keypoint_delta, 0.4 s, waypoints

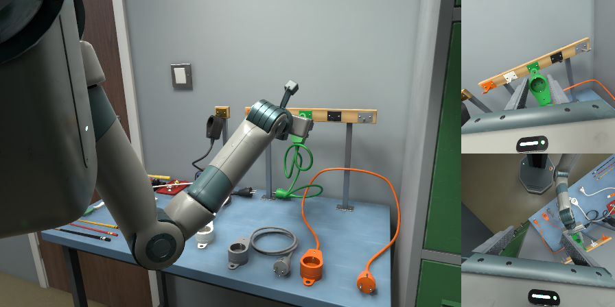R 163 -143 589, 0 100 0, -36 0 93, 128. L 189 200 952, 46 22 86, 84 21 -50, 49. Camera 494, -1 28 96, 100 5 0

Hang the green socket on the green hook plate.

R500500500500500500500500500 L504514509492485509509489497
